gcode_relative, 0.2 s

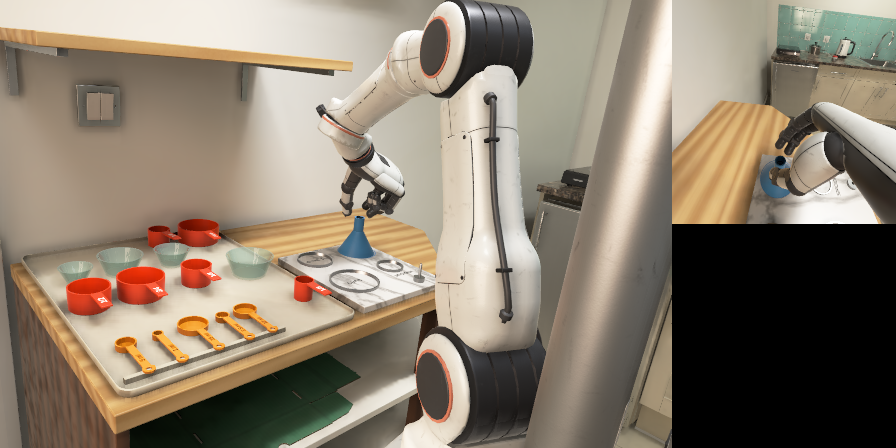R 577 -450 1009, 44 -20 -88, -37 -93 3, 35, tips 22 38 177, 34 95 178, 9 95 178, -14 57 94, -30 56 84. Base. Camera -110 490 1328, 60 -75 -30, -76 -64 9

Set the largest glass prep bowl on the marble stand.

G91 G1 X1.0 Y5.0 Z9.3 A0.0 B0.0 C0.0 S35.1
